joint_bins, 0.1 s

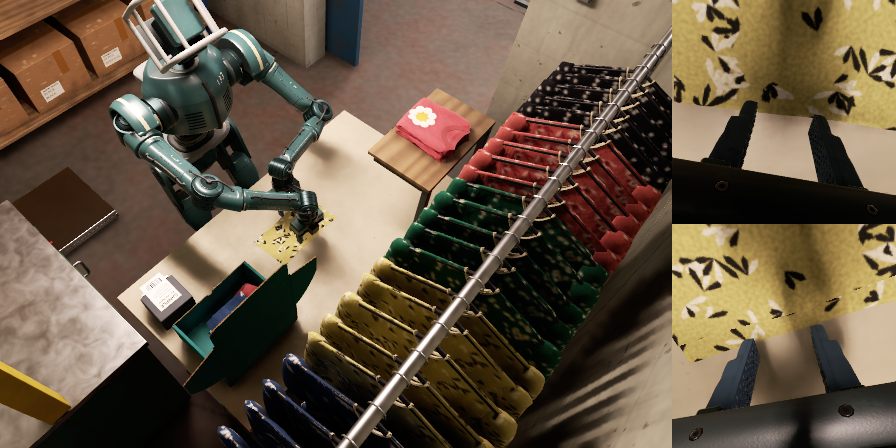R joints 82 1 -107 53 97 -74 -124, 533 -2 51, -7 0 -100, 8 100 0, 46. L joints 54 20 -75 101 53 -97 70, 407 34 51, 8 0 -100, -7 -100 -1, 46. Torso joints 424. Base. Camera 1163 -617 1501, -34 42 -84, 75 66 3

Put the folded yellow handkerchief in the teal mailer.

127 126 128 127 127 129 125 107 128 126 127 126 127 128 130 107 128 128 128 128
